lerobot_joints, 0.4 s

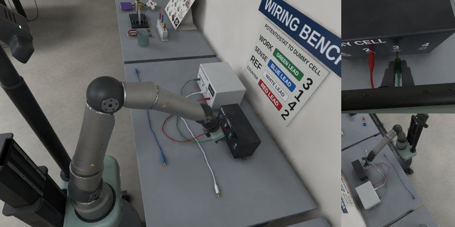R joints -36 18 -26 109 0 21 14, 612 115 60, 58 0 -82, 0 -100 0, 11. Torso joints 364. Base. Camera 222 -343 796, 19 64 -74, 97 -22 7
{"j1.pos": -36.1, "j2.pos": 17.5, "j3.pos": -25.7, "j4.pos": 109.1, "j5.pos": -0.4, "j6.pos": 20.5, "j7.pos": 13.9, "grip.pos": 10, "t1.pos": 364.2, "forward.pos": 0.0, "left.pos": 0.0, "turn_left.pos": 0.0}

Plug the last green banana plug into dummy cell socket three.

{"j1.pos": -33.5, "j2.pos": 19.7, "j3.pos": -23.9, "j4.pos": 106.0, "j5.pos": 1.4, "j6.pos": 21.2, "j7.pos": 12.0, "grip.pos": 0, "t1.pos": 364.1, "forward.pos": 0.0, "left.pos": -0.2, "turn_left.pos": 0.0}
